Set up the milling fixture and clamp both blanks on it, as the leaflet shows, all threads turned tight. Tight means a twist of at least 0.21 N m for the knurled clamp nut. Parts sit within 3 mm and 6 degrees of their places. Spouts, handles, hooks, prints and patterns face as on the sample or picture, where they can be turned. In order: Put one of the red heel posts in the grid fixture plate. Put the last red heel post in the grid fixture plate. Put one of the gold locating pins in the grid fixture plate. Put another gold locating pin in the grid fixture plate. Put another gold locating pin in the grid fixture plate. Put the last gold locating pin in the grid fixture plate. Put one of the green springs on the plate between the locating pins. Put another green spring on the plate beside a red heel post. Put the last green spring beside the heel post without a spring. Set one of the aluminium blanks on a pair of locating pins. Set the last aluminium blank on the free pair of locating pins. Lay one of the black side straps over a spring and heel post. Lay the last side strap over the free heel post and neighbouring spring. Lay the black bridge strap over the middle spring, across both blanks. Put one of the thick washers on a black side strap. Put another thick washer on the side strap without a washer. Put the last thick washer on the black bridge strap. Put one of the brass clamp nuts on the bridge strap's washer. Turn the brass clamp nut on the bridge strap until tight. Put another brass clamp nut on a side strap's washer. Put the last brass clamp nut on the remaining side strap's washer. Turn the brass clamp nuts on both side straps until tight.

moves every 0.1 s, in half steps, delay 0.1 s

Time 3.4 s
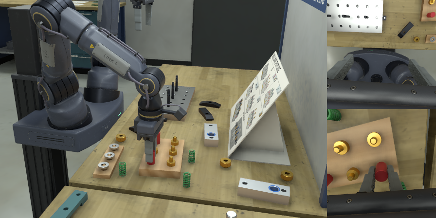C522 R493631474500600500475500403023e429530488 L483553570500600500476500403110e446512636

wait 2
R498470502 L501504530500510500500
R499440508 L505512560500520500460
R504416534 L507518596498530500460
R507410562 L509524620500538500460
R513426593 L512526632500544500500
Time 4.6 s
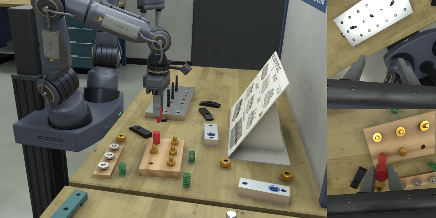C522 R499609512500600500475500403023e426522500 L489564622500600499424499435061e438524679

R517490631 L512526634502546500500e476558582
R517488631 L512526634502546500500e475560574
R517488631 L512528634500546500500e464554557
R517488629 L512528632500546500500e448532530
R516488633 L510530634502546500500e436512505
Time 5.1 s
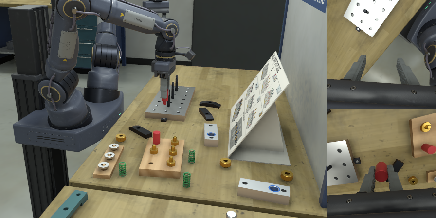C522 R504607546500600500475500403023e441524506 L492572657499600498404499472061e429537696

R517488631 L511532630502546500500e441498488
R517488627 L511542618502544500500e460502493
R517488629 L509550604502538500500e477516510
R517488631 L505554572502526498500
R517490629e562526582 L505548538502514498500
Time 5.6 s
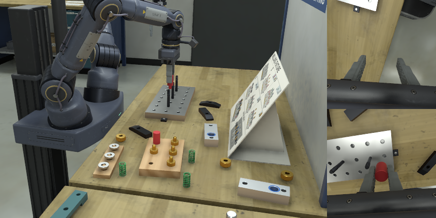C522 R509604581500600500475500403023e459528523 L495584686499600499400499507061e419541698

R517488629e557532591 L500528512
R517488629 L498508500
R515488627 L498498498
R517488627
R517492629
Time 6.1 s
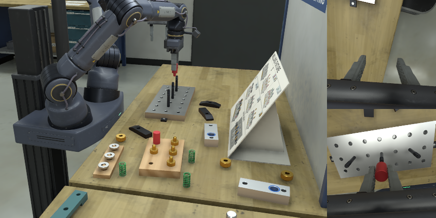C522 R514601615500600500475500403023e470537550 L495588688500600500400500509061e419542699

R517498627
R515516615
R516536609
R512566575
R504590536
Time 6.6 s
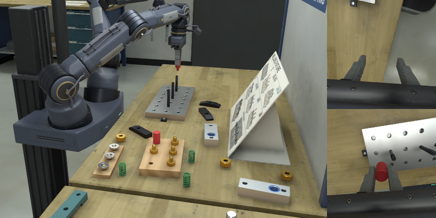C522 R518609644500600500475500403023e472556581 L495588688500600500400500509061e419542699

R501588508e522530498
R502566498
R500536498
R498514498
R498500498500500500500
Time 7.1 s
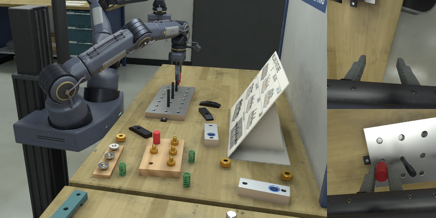C522 R518624646500600500475500403023e475561580 L495588688500600500400500509061e419542699

hold
R497496496
hold
hold
L496496499
hold
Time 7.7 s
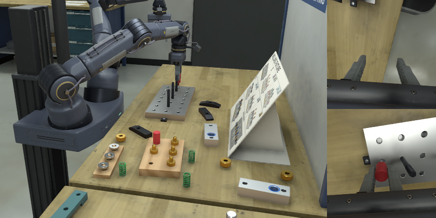C522 R518624646500600500475500403023e475561580 L495588688500600500400500509061e419542699

hold
hold
R498506500
R500514500
R500518498
R498514498
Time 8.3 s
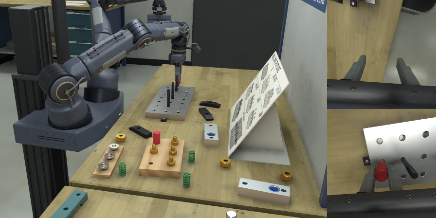C522 R519627646500600500475500403023e476562580 L495588688500600500400500509061e419542699

R498514498
R498514500
R498516502 L498500498
R498510502
R496508503
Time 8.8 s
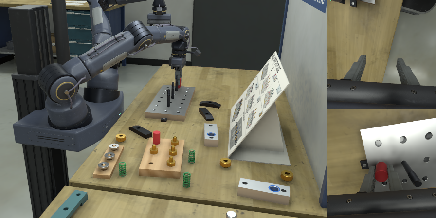C522 R519631645500600499475499403023e476563580 L495588688500600500400500509061e419542699

R496508503
hold
hold
R498502502500500500510
R499498504
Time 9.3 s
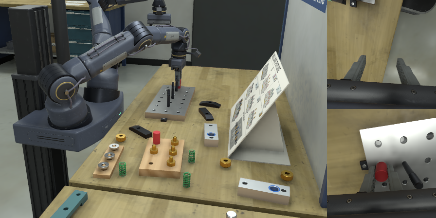C522 R519631645500600499475499403023e476563580 L495588688500600500400500509061e419542699

R499496504
R496496501
hold
R498492498
R498472498
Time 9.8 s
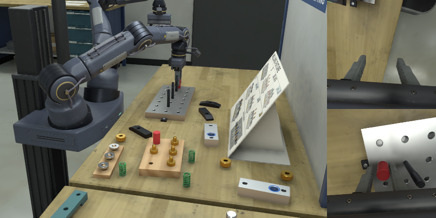C522 R519630646500600500475500403033e476563581 L495588688500600500400500509061e419542699

R498444498
R496410491
R494394477500500500507 L498498498
R489406439
R482436402
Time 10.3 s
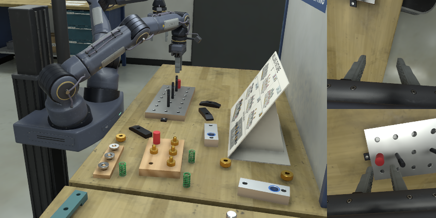C522 R518610641500600500475500403033e473553576 L495588688500600500400500509061e419542699

R479468374e501420370
R478490366e494434367
R478502364e486446375
R476506366e473454383
R476508368e466462392
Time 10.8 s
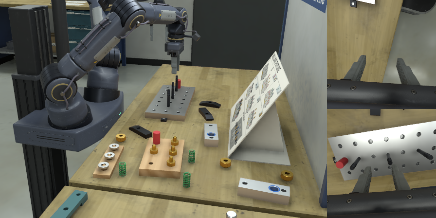C522 R513607607501600500475500403040e469535542 L495588688500600500400500509061e419542699

R476508368e460468400
R476506368e452472405
R477506370
R478506368
R478508366
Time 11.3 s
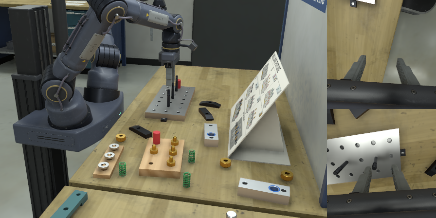C522 R507609573500600500475500403040e456528518 L495588688500600500400500509061e419542699

R478508366
R476506368
R476506368
R476508368e435494455
R478508368
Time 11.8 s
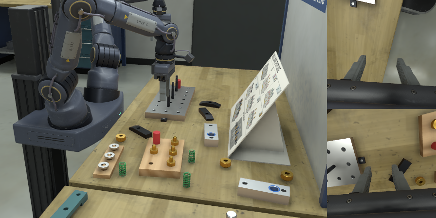C522 R502611538500600500475500403040e437524503 L495588688500600500400500509061e419542699

R479510370
R480516380
R482524387
R485530419
R491534449
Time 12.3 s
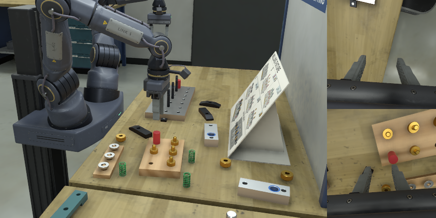C522 R497617508500600500475500403040e427524498 L495588687500600500400500509061e419542699

R494522479
R497508492500498500500
hold
hold
hold
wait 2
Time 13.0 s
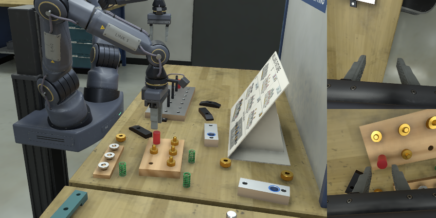C522 R496620506500600500476500403040e428524497 L495588687500600500400500509061e419542699

R500500498
hold
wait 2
R498526500
R498550500
R498556498
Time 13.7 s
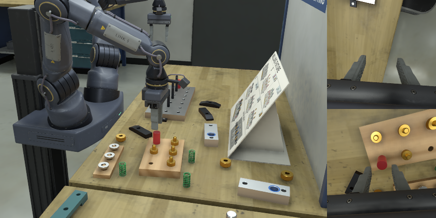C522 R497623506500600500476500403040e430526496 L495588688500600500400500509061e419542699

R498542498500500500470
R498526500
R498512500
hold
hold
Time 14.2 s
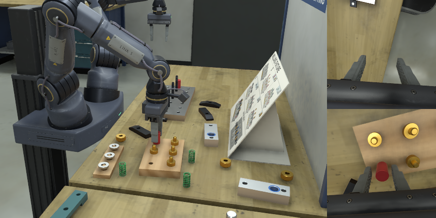C522 R497631505500600500476500403026e434528494 L495588687500600500400500509061e419542699

hold
hold
hold
R498474500
R498450511
R503444550
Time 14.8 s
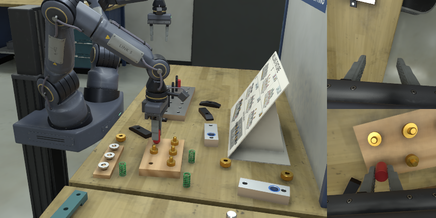C522 R497627506500600500476500403023e431526495 L495588687500600500400500509061e419542699

R509454594
R511470620e530498519
R512482626
R512492626
R513492628
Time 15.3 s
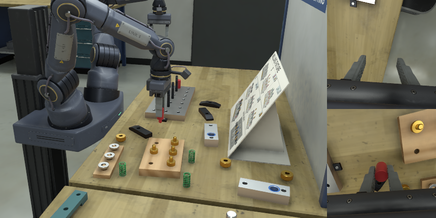C522 R500620535500600500476499403023e439525502 L495588687500600500400500509061e419542699

R512494626
R512496626
R511504618
R510510602
R507520572e548520538
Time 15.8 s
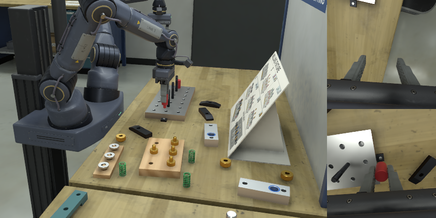C522 R503621567499600499476499403023e456528515 L495588688500600500400500509061e419542699

R502526544
R499518518
R499506506
hold
hold
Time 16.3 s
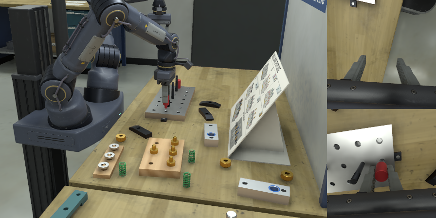C522 R504625573500600500476500403023e461531519 L495588688500600500400500509061e419542699

hold
hold
R497498496
hold
R497496496
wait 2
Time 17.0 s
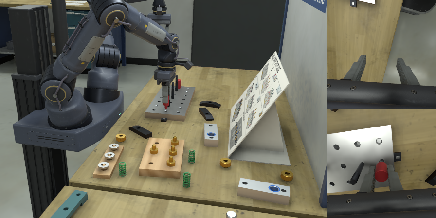C522 R504624573500600500476500403023e460531518 L495588688500600500400500509061e419542699

R496498499
R496502499
R498510498
R498516498
R498518498
R498516498
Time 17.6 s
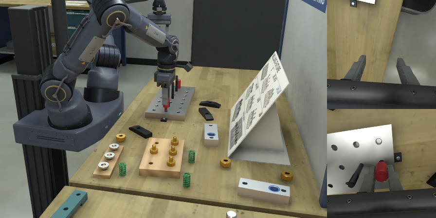C522 R504628573500600500476500403023e462531519 L495588688500600500400500509061e419542699

R498514498
R496514499
R498510498
R498508498
R498508498
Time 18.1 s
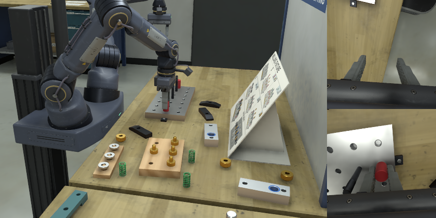C522 R504631573500600500476500403023e463532519 L495588688500600500400500509061e419542699

R498506498
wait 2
R496502501500500500510
R496498501
hold
R498496498
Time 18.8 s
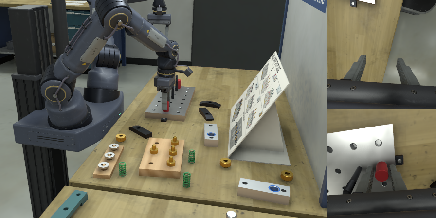C522 R504631573499600500476500403033e463532519 L495588688500600500400500509061e419542699

hold
R498492498
R498470498
R497444492500500500509
R495428460
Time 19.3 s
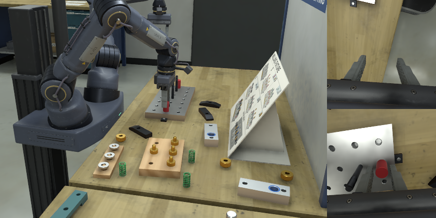C522 R504625573500600500476500403033e460530519 L495588688500600500400500509061e419542699

R490432421
R486452389e426478438
R483476371e426484438
R483492361e425488446
R484498365e432490459
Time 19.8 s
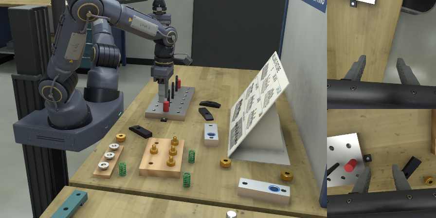C522 R501615544500600500476500403042e441525504 L495588687500600500400500509061e419542699

R484502365
R483502361
R483502361
R483504363
R485510373
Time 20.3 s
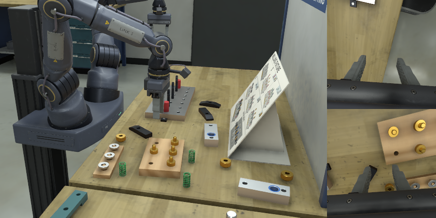C522 R497615509499600500476500403042e427524498 L495588687500600500400500509061e419542699

R486518387
R489526415
R492532447
R497522474
R499508492
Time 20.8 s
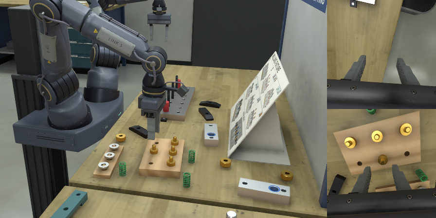C522 R495622489499600500476500403042e426526494 L495588687500600500400500509061e419542699

hold
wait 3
R498498502
hold
hold
hold
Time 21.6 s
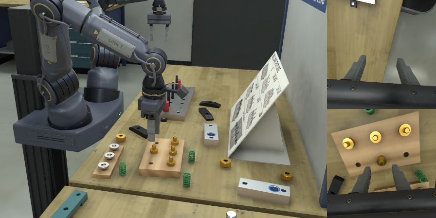C522 R495622490499600500476500403042e426526494 L495588687500600500400500509061e419542699

R498528500
R498554500
R498560500
R498546500500500498470e517518481
R498526500
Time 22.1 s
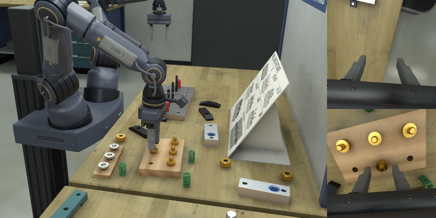C522 R495632490499600500476500403042e431529491 L495588687500600500400500509061e419542699

R498512500
R498502500
hold
hold
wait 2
R498474500
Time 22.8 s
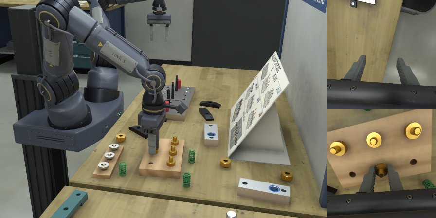C522 R495634490500600500476500403024e431530490 L495588687500600500400500509061e419542699

R498448511
R499440553
R500454600
R500470626
R502482634
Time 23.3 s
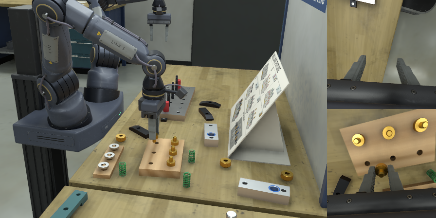C522 R495623504500600499476500403024e428524497 L495588687500600500400500509061e419542699

R501488630
R501490632
R501492630
R500492634e554506527
R499492632
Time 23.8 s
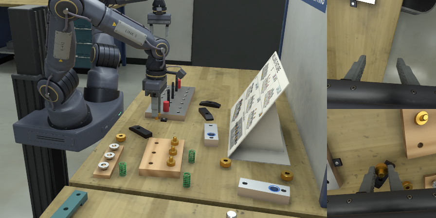C522 R496621538500600499476499403024e439524504 L495588687500600500400500509061e419542699

R501492628
R503490630
R501490630
R501494630
R501500628e560520575
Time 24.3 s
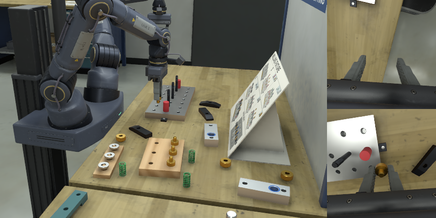C522 R496619573500600499476499403024e455526519 L495588688500600500400500509061e419542699

R500512622e559526577
R500524602
R499536571
R499540537
R498528513
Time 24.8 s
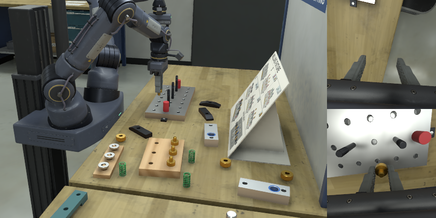C522 R497625599500600499476499403024e466533536 L495588688500600500400500509061e419542699

hold
hold
hold
hold
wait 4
R498506498
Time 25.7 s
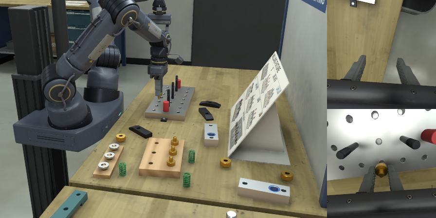C522 R497627600500600500476500403024e467533536 L495588688500600500400500509061e419542699

R498514498
R498520498
R498518498
R500516498
R498514498
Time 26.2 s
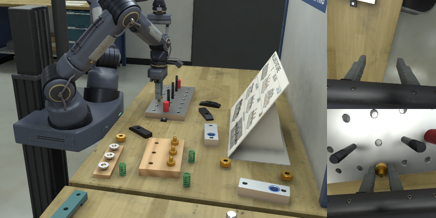C522 R497631599500600500476500403024e468534537 L495588688500600500400500509061e419542699

R498514498
R498512498
R498512500
R498510500
R498508500
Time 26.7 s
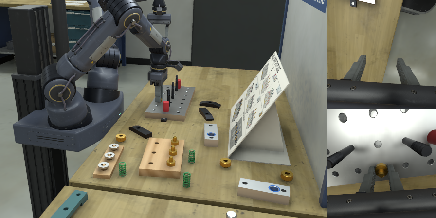C522 R497634599500600500476500403024e469535538 L495588687500600500400500509061e419542699

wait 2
R498502500500500500510
R498498500500500500511
hold
R496496501
hold
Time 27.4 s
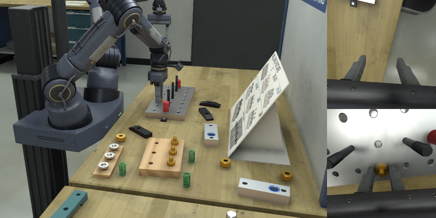C522 R497634600500600499476499403035e469535538 L495588688500600500400500509061e419542699

R498494498
R498474498
R499448496
R500422480e472476468
R504414457500500500506e464472449
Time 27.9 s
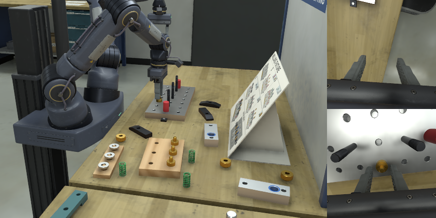C522 R497626599500600500476500403035e465532535 L495588688500600500400500509061e419542699

R508428421e455472433
R511454392e450476424
R510480376e451484421
R512494374
R512502374
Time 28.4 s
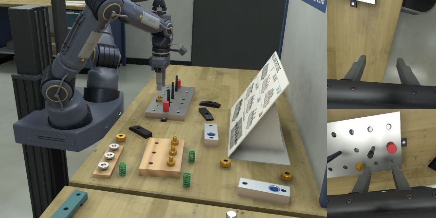C522 R499613575500600500476500403041e453526516 L495588687500600500400500509061e419542699

R512502374
R511502372
R514502374
R514502376
R514502374
